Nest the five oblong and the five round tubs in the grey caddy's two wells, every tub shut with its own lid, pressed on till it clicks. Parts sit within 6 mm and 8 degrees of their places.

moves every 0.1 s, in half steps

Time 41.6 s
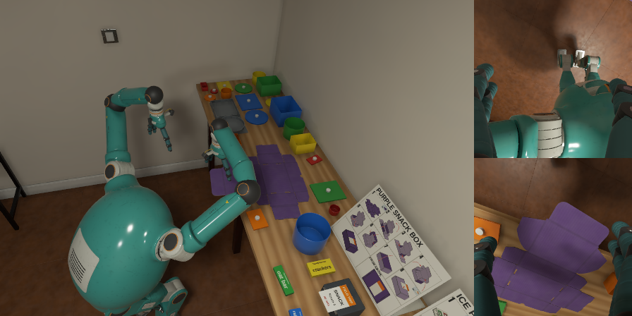C544 R497760500500600500436500576126t500425646i512574647m488574647e524720433 L430742525500600500564500423126t500575645i512426647m488426647e376721561

hold
R500496500e504504504 L500496500
R498484500e510512512 L500486498e498486498
R498472500e512508518 L498474498e494472496
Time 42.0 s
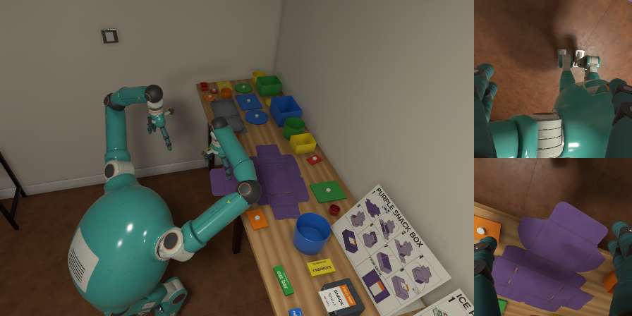C544 R496757500500600500435500576126t500425646i512574647m488574647e525721435 L430739525500600500564500423126t500575645i512426647m488426647e376720561

R498460498e510496516 L498460500e492460494
R498450498502500498500e504486514 L498450500502500498500e496454494
R498442500e498480516 L498442498e500452494
R500444500e494474512 L498444498e500452492
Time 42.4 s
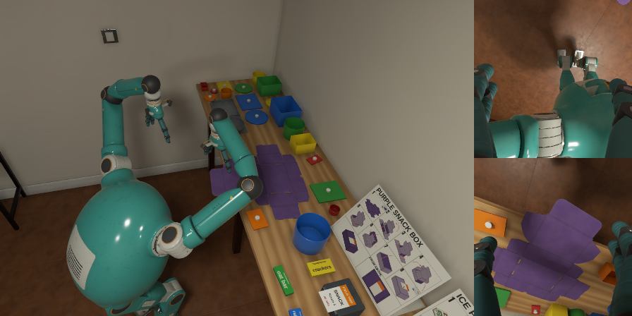C544 R496745500501600501435500576126t500425646i512574647m488574647e526718438 L430728525501600501564500423126t500575645i512426647m488426647e375710559

R500452500e494470506 L498454498e496454494
R498458498e494468502 L498458498e496458496
R498456498e492464500 L498458498e494456496
R498454500500500498500e490462500 L498454500502500498500e494454494
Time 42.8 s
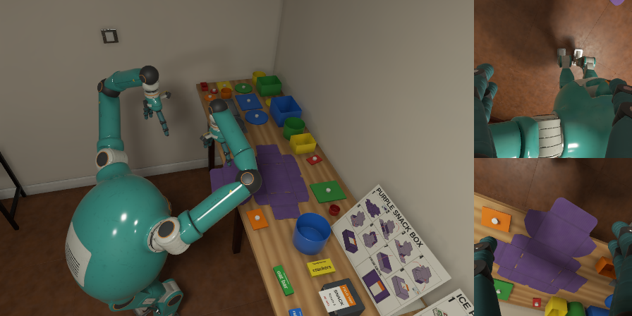C544 R496735499501600501435500576126t500425646i512574647m488574647e524711439 L429718524501600501564500423126t500575645i512426647m488426647e374700558

R498452500e488462498 L498452500e492454492
R498456500e486464496 L498456498e494454492
R500456498e484464494 L500456498e494454490
R502460500e480464492 L502458502e492456488
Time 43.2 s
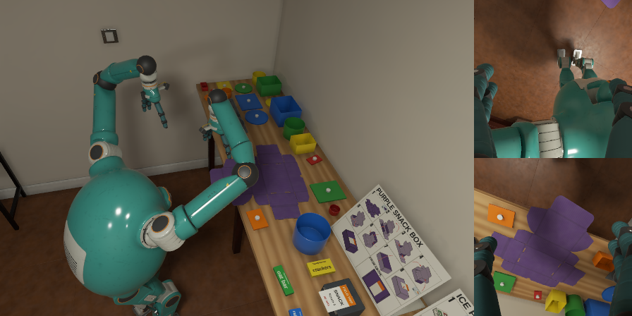C544 R496724499502600501435501576126t500425646i512574647m488574647e521702438 L429707524502600501564500423126t500575645i512426647m488426647e372689556

R502468502e478466490 L502466504e490460488
R502482504500500502500e476468486 L504478504498500502500e486464486
R506496506498500502500e482482490 L506492506e492478490
R506508504498500502500e494500500 L508504506498500502500
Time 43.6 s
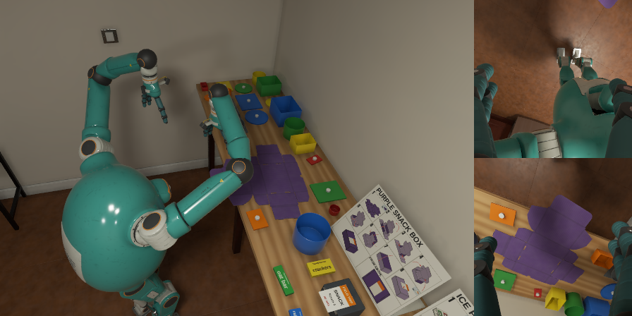C544 R496721500500600500435501576126t500425646i512574647m488574647e515695436 L430703525501600500564499423126t500575645i512426647m488426647e370682553

hold
hold
R498490498
hold
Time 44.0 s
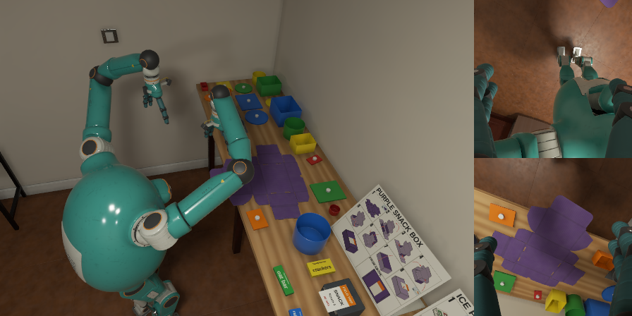C544 R497722500500600500436500576126t500425646i512574647m488574647e516697436 L431704526500600499564499423126t500575645i512426647m488426647e371682554

R502498490 Lt500493500i500507500m500507500
R512502468e515486460 Lt500488500i500512500m500512500
R521508440e525472426 Lt500489500i500511500m500511500
R527508416e527466398 Lt500491500i500511500m500511500
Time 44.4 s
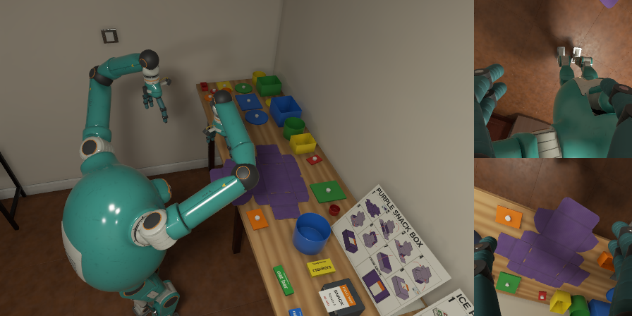C544 R500724491501600500436501576126t500425646i512574647m488574647e519694428 L430704526500600500564499423108t500563646i512438647m488438647e371682554

R531512402e523468384 Lt500493500i500511500m500511500
R531512398e519480384 Lt500494500i500511500m500511500
R531514400e519504394 Lt500494500i500511500m500511500
R533514402e515516400 Lt500494500i500511500m500511500
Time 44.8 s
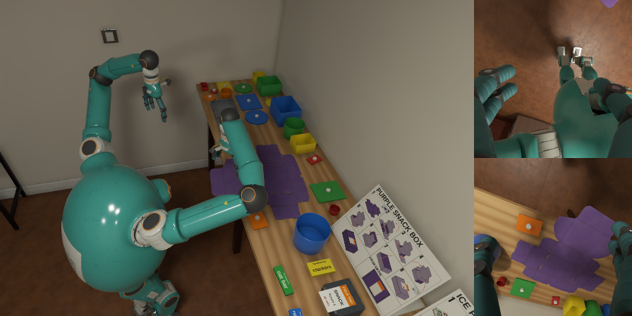C544 R507727469500600500435500576126t500425646i512574647m488574647e524691403 L430704525500600500564499423087t500555646i512451647m488451647e371682554

R533512402e507516398 Lt500493500i500511500m500511500
R533514400e499518396 Lt500492500i500511500m500511500
R533514400e491520396 Lt500491500i500512500m500512500
R533512400e481518394 Lt500491500i500505500m500505500
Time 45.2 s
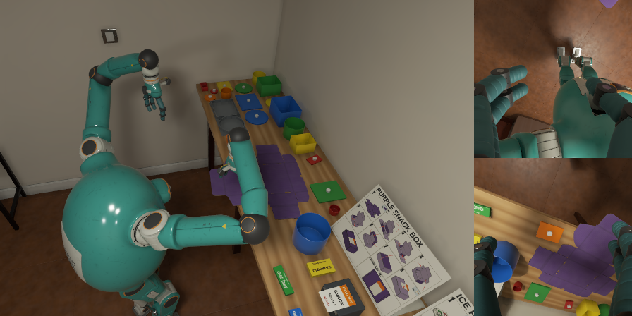C544 R514730447501600501436500576126t500425646i512574647m488574647e524695379 L430704525501600500564499423064t500546646i512465647m488465647e371682554

R533516402e473516398 Lt500491500i500505500m500505500
R533514402e465518402 Lt500491500i500504500m500504500
R531512402 Lt500499499i500503499m500503499
R531514404 Lt500491498i500509498m500509498
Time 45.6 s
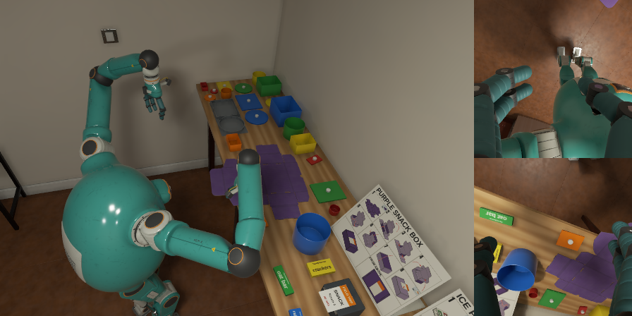C544 R522733425500600500436500576126t500425646i512574647m488574647e517699357 L430704525500600500564499423053t500538646i512469646m488469646e371683554

R529510414 Lt500495500i500501500m500501500
R521508434 Lt500495500
R513506458
R506504482
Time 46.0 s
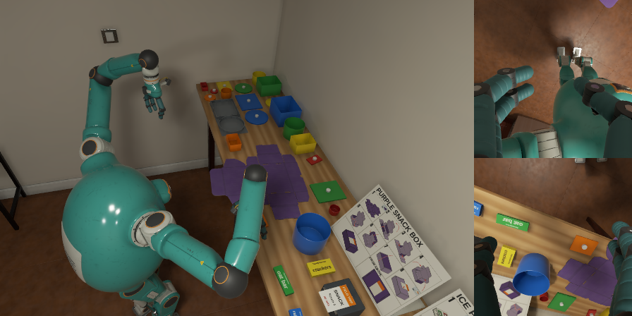C544 R526735412500600500436500576126t500425646i512574647m488574647e508701344 L430704525501600500564499423046t500533645i512470647m488470647e371682554

hold
hold
hold
hold
L500502498498500500500
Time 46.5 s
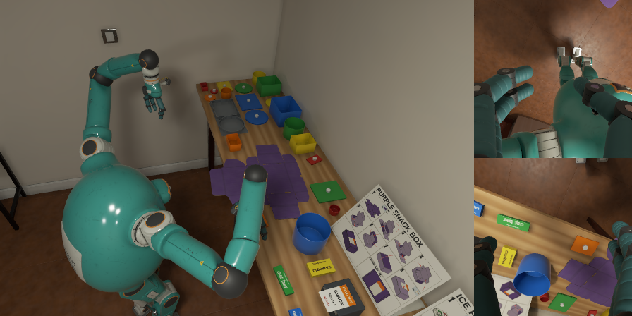C544 R526735412500600500436500576126t500425646i512574647m488574647e508701344 L430704525500600500564499423046t500533645i512470647m488470647e371682554

L500504496494500500500
L502506492490498500500
L502510486486498500500e490502500
L502512482482498498500e488502500
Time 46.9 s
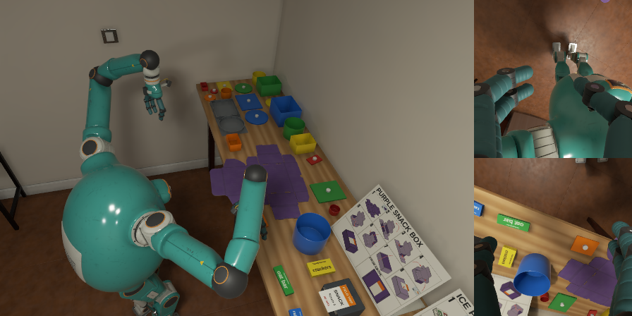C544 R526735412500600500436500576126t500425646i512574647m488574647e508701344 L431705523500600493565494424046t500533645i512470647m488470647e370683554

L502512476476498498500e482510504
L504512472470496498500e482510504
L506514470466494498500e482514506
L508508466462492496500e478516506
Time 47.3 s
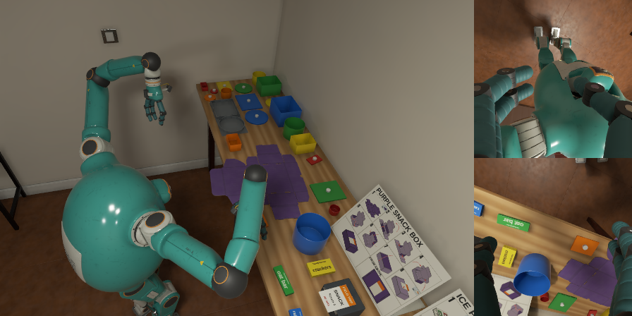C544 R526735412500600500436500576126t500425646i512574647m488574647e508701344 L431708517502596472566477429046t500533645i512470647m488470647e366685555

L510506464458488497500e476518506
L512498464452484497500e474518504
L516488464448482497500e472518504
L522482468444478497500e468522504
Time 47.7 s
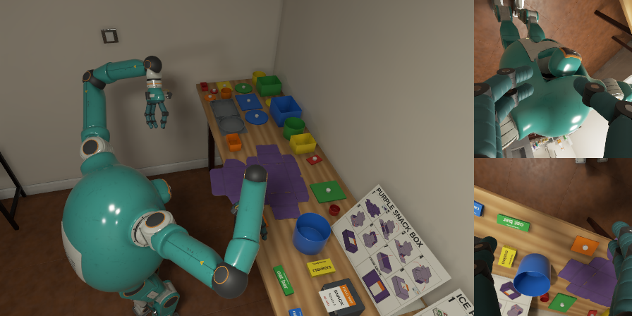C544 R526735412500600500436500576126t500425646i512574647m488574647e508701344 L434707508509580441573454449046t500532645i512469647m488469647e361689556

L528474476442472495500e464522502
L534468488438466497500e462526502
L540458503434460499500e458524499
L546454525432454501500e456524497
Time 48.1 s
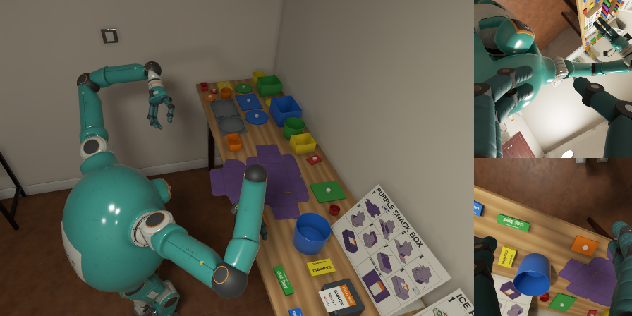C544 R526735412500600500436500576126t500425646i512574647m488574647e508701344 L442699505529545416579439495046t500532645i512469647m488469647e353694556

L551454547430448503500e454522493
L553460573428442505500
L553472601426436507500
L548488631426432511500
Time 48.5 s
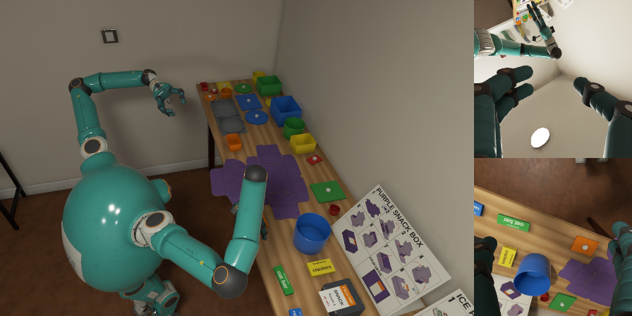C544 R526735412500600500436500576126t500425646i512574647m488574647e508701344 L455689521565501424569457558046t500532645i512469647m488469647e343700555

L536500662432428509500
L516510688442420505500
L489520710452414505500
L457536721460412507500
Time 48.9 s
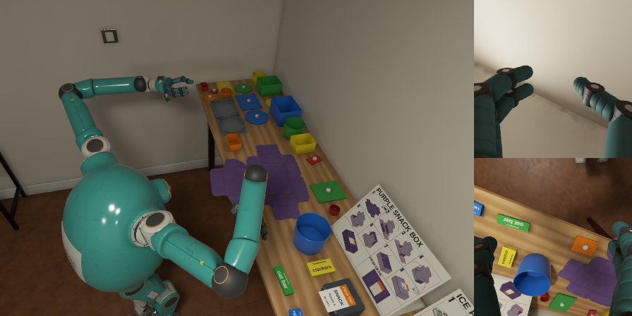C544 R526735412500600500436500576126t500425646i512574647m488574647e508701344 L459690563596480478522497598046t500532645i512469647m488469647e333704550

L427562719462412514500
L397592705460416523500e450520467
L370618680456424531500
L352636646448432535500e458516465
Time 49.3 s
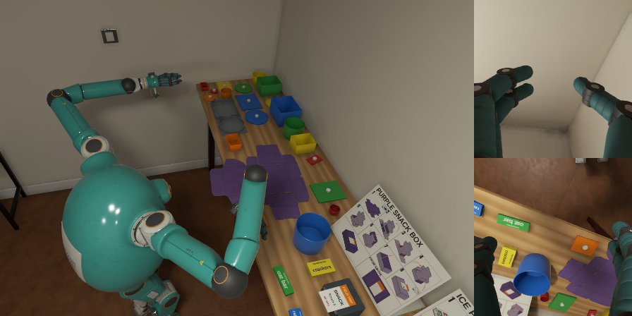C544 R526735412500600500436500576126t500425646i512574647m488574647e508701344 L442707604593495536466522592046t500532645i512469647m488469647e322707543

L353644612436440533500e468512470
L379626578422446521500
L407604555414448509500
L424586533412448503500
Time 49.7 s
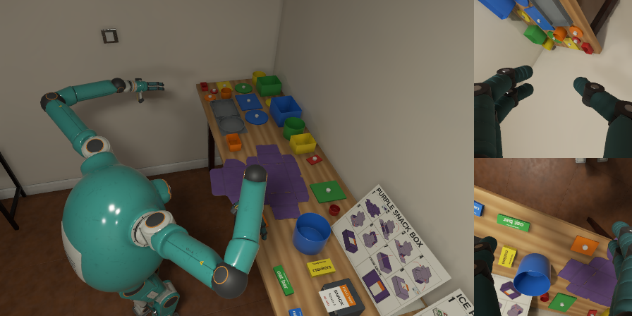C544 R526735412500600500436500576126t500425646i512574647m488574647e508701344 L411740628565545561426553540046t500532645i512469647m488469647e319708540

R502500500 L442572513414448499500
L472548502424446495500
L504524502440448495500
L522506504452452495500
